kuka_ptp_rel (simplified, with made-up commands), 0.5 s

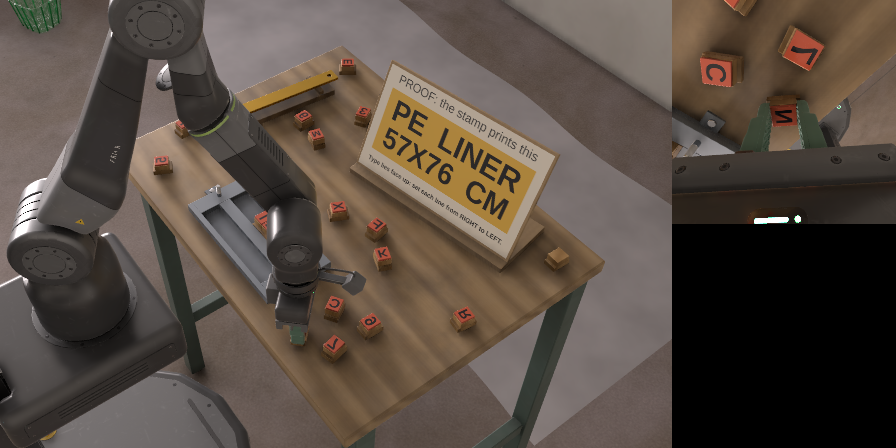R joints 33 35 115 1 30 11, 314 -241 27, 0 1 -100, -71 -71 -1, 26. Torso joints 429. Base. Camera -72 -870 1114, 39 53 -75, 81 -59 0

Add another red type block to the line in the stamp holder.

PTP_REL {A1 -9.84, A2 -8.31, A3 1.07, A4 -1.42, A5 8.63, A6 20.28}
GRIP(12.9)
